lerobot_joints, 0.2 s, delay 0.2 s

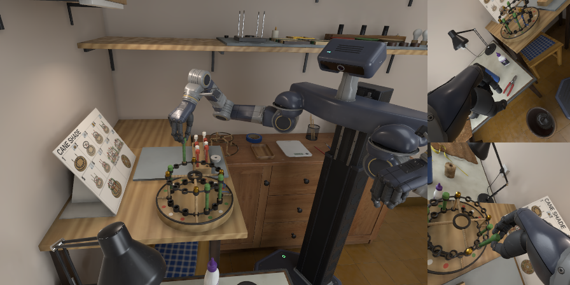R joints 56 90 -50 84 84 -90 3, 536 -283 233, 2 4 -100, 92 40 3, 11, tips 15 34 124, 24 61 126, 6 58 125, -10 43 56, -22 42 51. L joints 101 83 -30 121 126 -105 0, 248 299 231, 0 -1 -100, -82 57 0, 7, tips 15 -31 125, 15 -62 125, 6 -44 74, -10 -41 66, -21 -39 59. Torso joints 559. Base. Camera 892 497 639, -48 -76 -44, -85 52 3
{"right_j1.pos": 56.5, "right_j2.pos": 89.8, "right_j3.pos": -50.5, "right_j4.pos": 84.5, "right_j5.pos": 84.5, "right_j6.pos": -90.2, "right_j7.pos": 3.1, "right_grip.pos": 11, "right_thumb_x.pos": 15.3, "right_thumb_y.pos": 33.5, "right_thumb_z.pos": 124.1, "right_index_x.pos": 24.1, "right_index_y.pos": 60.5, "right_index_z.pos": 125.6, "right_middle_x.pos": 6.0, "right_middle_y.pos": 58.2, "right_middle_z.pos": 125.1, "right_ring_x.pos": -10.1, "right_ring_y.pos": 43.5, "right_ring_z.pos": 55.7, "right_little_x.pos": -22.0, "right_little_y.pos": 41.9, "right_little_z.pos": 51.0, "left_j1.pos": 101.3, "left_j2.pos": 83.3, "left_j3.pos": -30.1, "left_j4.pos": 121.5, "left_j5.pos": 125.9, "left_j6.pos": -105.3, "left_j7.pos": -0.4, "left_grip.pos": 7, "left_thumb_x.pos": 15.0, "left_thumb_y.pos": -31.1, "left_thumb_z.pos": 124.5, "left_index_x.pos": 15.3, "left_index_y.pos": -62.3, "left_index_z.pos": 125.4, "left_middle_x.pos": 6.5, "left_middle_y.pos": -43.6, "left_middle_z.pos": 74.4, "left_ring_x.pos": -10.2, "left_ring_y.pos": -40.5, "left_ring_z.pos": 65.8, "left_little_x.pos": -21.5, "left_little_y.pos": -38.7, "left_little_z.pos": 59.2, "t1.pos": 558.9, "forward.pos": 0.0, "left.pos": 0.0, "turn_left.pos": 0.0}

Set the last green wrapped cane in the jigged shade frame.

{"right_j1.pos": 58.7, "right_j2.pos": 81.2, "right_j3.pos": -54.8, "right_j4.pos": 90.1, "right_j5.pos": 79.3, "right_j6.pos": -85.7, "right_j7.pos": 2.4, "right_grip.pos": 0, "right_thumb_x.pos": 15.3, "right_thumb_y.pos": 45.5, "right_thumb_z.pos": 120.1, "right_index_x.pos": 22.6, "right_index_y.pos": 53.1, "right_index_z.pos": 123.3, "right_middle_x.pos": 5.9, "right_middle_y.pos": 53.0, "right_middle_z.pos": 122.2, "right_ring_x.pos": -10.2, "right_ring_y.pos": 43.7, "right_ring_z.pos": 55.5, "right_little_x.pos": -21.7, "right_little_y.pos": 41.9, "right_little_z.pos": 51.1, "left_j1.pos": 101.3, "left_j2.pos": 83.4, "left_j3.pos": -30.0, "left_j4.pos": 121.4, "left_j5.pos": 125.9, "left_j6.pos": -105.3, "left_j7.pos": -0.4, "left_grip.pos": 7, "left_thumb_x.pos": 15.0, "left_thumb_y.pos": -31.6, "left_thumb_z.pos": 124.9, "left_index_x.pos": 14.8, "left_index_y.pos": -62.6, "left_index_z.pos": 125.4, "left_middle_x.pos": 6.5, "left_middle_y.pos": -43.7, "left_middle_z.pos": 74.5, "left_ring_x.pos": -10.3, "left_ring_y.pos": -40.8, "left_ring_z.pos": 65.6, "left_little_x.pos": -21.2, "left_little_y.pos": -38.8, "left_little_z.pos": 59.2, "t1.pos": 558.6, "forward.pos": 0.0, "left.pos": 0.0, "turn_left.pos": 0.0}
